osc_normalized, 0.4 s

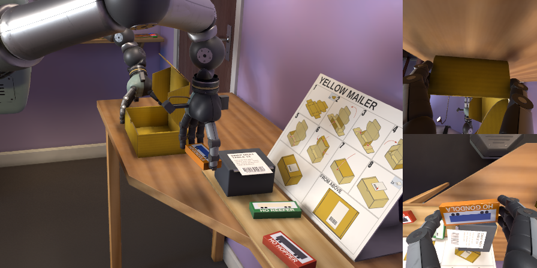R 494 -264 940, 0 0 -100, -9 100 0, 105, tips 0 -62 146, 23 60 147, 0 61 147, -23 61 147. L 466 204 865, 0 -77 -64, 100 0 0, 126, tips 0 84 140, 23 -76 145, 0 -79 143, -23 -80 143. Base. Camera 159 -1180 1386, 31 87 -38, 95 -32 5

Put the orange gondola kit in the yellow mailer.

[-0.289, 0.511, -0.005, -0.006, -0.004, -0.072, -0.43, 0.000, 0.000, 0.000, 0.000, 0.000, 0.000, 0.000, 0.000, 0.000, 0.000, 0.000, 0.000, 0.000, 0.002, 0.000, 0.000, 0.000, 0.000, -1.00, 0.000, 0.000, 0.000, 0.000, 0.000, 0.000, 0.000, 0.000, 0.000, 0.000, 0.000, 0.000, 0.000, 0.000, 0.000]
